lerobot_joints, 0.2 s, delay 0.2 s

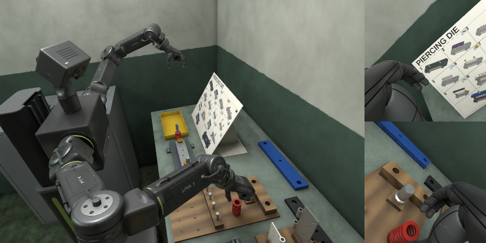R joints 116 66 -122 102 74 -50 43, 568 -337 88, 0 0 -100, 100 0 0, 42, tips 12 12 105, 20 67 105, 6 66 105, -8 34 55, -18 33 50. L joints 150 62 -121 99 -81 79 -148, 500 328 335, 0 0 -100, -100 0 0, 65, tips 13 0 104, 20 -78 105, 5 -78 105, -8 -34 56, -18 -33 50. Torso joints 610. Base. Camera 357 -743 680, 11 83 -54, 98 -19 -9
{"right_j1.pos": 115.8, "right_j2.pos": 65.6, "right_j3.pos": -122.1, "right_j4.pos": 101.8, "right_j5.pos": 73.7, "right_j6.pos": -50.3, "right_j7.pos": 43.4, "right_grip.pos": 53, "right_thumb_x.pos": 12.1, "right_thumb_y.pos": 11.6, "right_thumb_z.pos": 104.6, "right_index_x.pos": 19.6, "right_index_y.pos": 67.0, "right_index_z.pos": 105.1, "right_middle_x.pos": 5.6, "right_middle_y.pos": 66.1, "right_middle_z.pos": 105.0, "right_ring_x.pos": -8.3, "right_ring_y.pos": 34.0, "right_ring_z.pos": 55.3, "right_little_x.pos": -17.9, "right_little_y.pos": 32.9, "right_little_z.pos": 49.7, "left_j1.pos": 150.5, "left_j2.pos": 62.3, "left_j3.pos": -120.7, "left_j4.pos": 98.6, "left_j5.pos": -80.6, "left_j6.pos": 78.9, "left_j7.pos": -147.7, "left_grip.pos": 81, "left_thumb_x.pos": 12.6, "left_thumb_y.pos": -0.5, "left_thumb_z.pos": 104.4, "left_index_x.pos": 20.5, "left_index_y.pos": -78.2, "left_index_z.pos": 105.2, "left_middle_x.pos": 5.0, "left_middle_y.pos": -78.0, "left_middle_z.pos": 105.0, "left_ring_x.pos": -8.5, "left_ring_y.pos": -33.7, "left_ring_z.pos": 55.5, "left_little_x.pos": -17.9, "left_little_y.pos": -32.9, "left_little_z.pos": 50.0, "t1.pos": 610.4, "forward.pos": 0.0, "left.pos": 0.0, "turn_left.pos": 0.0}

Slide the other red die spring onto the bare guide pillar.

{"right_j1.pos": 112.0, "right_j2.pos": 65.4, "right_j3.pos": -122.9, "right_j4.pos": 101.7, "right_j5.pos": 69.7, "right_j6.pos": -46.9, "right_j7.pos": 46.3, "right_grip.pos": 40, "right_thumb_x.pos": 13.1, "right_thumb_y.pos": 16.6, "right_thumb_z.pos": 104.6, "right_index_x.pos": 19.6, "right_index_y.pos": 62.0, "right_index_z.pos": 105.1, "right_middle_x.pos": 5.6, "right_middle_y.pos": 61.1, "right_middle_z.pos": 105.0, "right_ring_x.pos": -8.3, "right_ring_y.pos": 34.0, "right_ring_z.pos": 55.3, "right_little_x.pos": -17.8, "right_little_y.pos": 33.0, "right_little_z.pos": 49.5, "left_j1.pos": 150.5, "left_j2.pos": 62.4, "left_j3.pos": -120.7, "left_j4.pos": 98.6, "left_j5.pos": -80.7, "left_j6.pos": 78.9, "left_j7.pos": -147.6, "left_grip.pos": 81, "left_thumb_x.pos": 12.7, "left_thumb_y.pos": 0.1, "left_thumb_z.pos": 104.4, "left_index_x.pos": 20.4, "left_index_y.pos": -78.9, "left_index_z.pos": 105.1, "left_middle_x.pos": 5.1, "left_middle_y.pos": -77.9, "left_middle_z.pos": 105.1, "left_ring_x.pos": -8.6, "left_ring_y.pos": -33.6, "left_ring_z.pos": 54.9, "left_little_x.pos": -17.4, "left_little_y.pos": -33.0, "left_little_z.pos": 49.3, "t1.pos": 610.5, "forward.pos": 0.0, "left.pos": -0.1, "turn_left.pos": 0.0}
